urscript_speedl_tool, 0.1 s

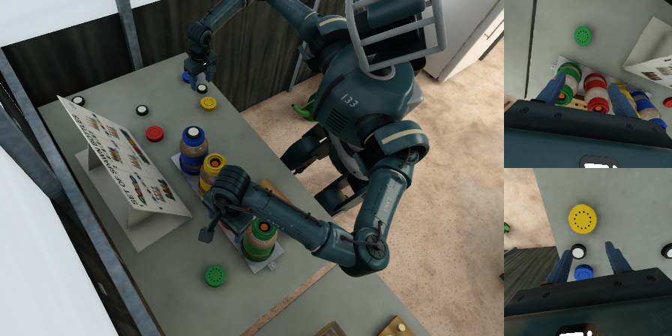R -84 902 910, 1 100 0, -71 1 -71, 60. L 26 754 293, 0 100 0, -74 0 68, 76. Base. Camera 996, 10 85 52, 99 -12 0

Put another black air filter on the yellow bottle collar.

speedl(in_tool([-0.099, -0.097, 0.092, 0.00, 0.00, 0.00]), a=5) # right
rq_move(117) # right
speedl(in_tool([0.000, 0.000, 0.000, 0.00, 0.00, 0.00]), a=5) # left
rq_move(79) # left
set_base([0.000, 0.000, 0.00])
